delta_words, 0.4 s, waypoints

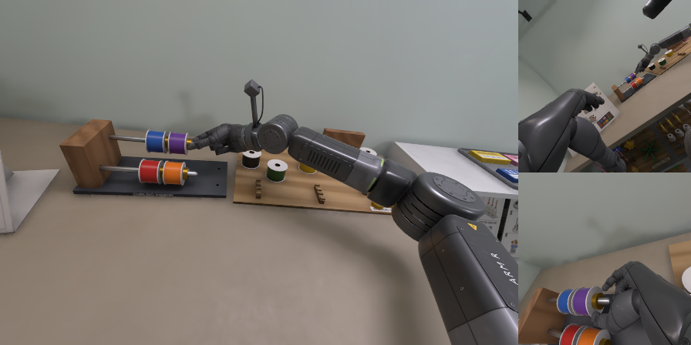R -126 284 490, -91 36 -18, -9 26 96, 26, tips 14 18 124, 15 74 126, 7 44 68, -10 42 61, -22 40 55. L -323 106 -181, 2 87 50, -3 50 -87, 96, tips 15 12 123, 21 -106 124, 4 -106 125, -13 -107 122, -28 -104 102. Base. Head -24 20. Camera 1172, 8 59 81, 99 -13 0

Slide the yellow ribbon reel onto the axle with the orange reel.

R right 91 up 4 away 12 tipright 17 open 36t501477500i500525499m500500506r500500504l501499504 L right 1 B500500500
